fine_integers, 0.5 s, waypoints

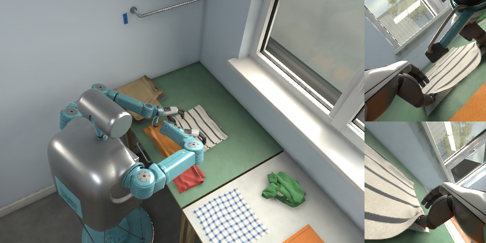R 574 -165 830, 22 -44 -87, 61 -64 48, 32, tips 15 23 124, 21 70 125, 4 70 125. L 625 37 831, 40 -27 -88, -78 41 -48, 31, tips 15 -23 124, 21 -70 125, 4 -69 125. Base. Camera -241 -690 2218, 49 39 -78, 66 -75 3
57378,-16532,82988,24566,9269,656,3171,1531,2325,12411,2093,7015,12516,418,6977,12536,62527,3712,83146,-14620,24487,-6624,3132,1476,-2348,12424,2125,-7013,12521,432,-6947,12508,0,0,0

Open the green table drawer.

52768,-14549,84347,24556,12529,2303,3206,1530,2335,12413,2085,7021,12508,421,7023,12547,57939,5409,84503,-15369,23953,-5471,3114,1488,-2370,12399,2128,-7046,12492,435,-6959,12504,11,5,1
